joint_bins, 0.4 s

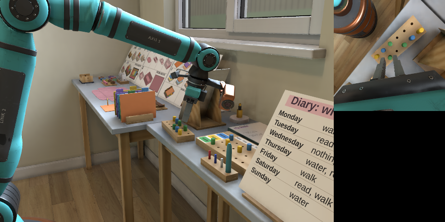R joints 19 12 99 8 83 30, 682 -180 78, -18 22 -96, 78 63 0, 21. Camera -9 -943 404, 60 75 -28, 78 -62 -2

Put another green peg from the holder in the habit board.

128 128 129 128 127 128 50
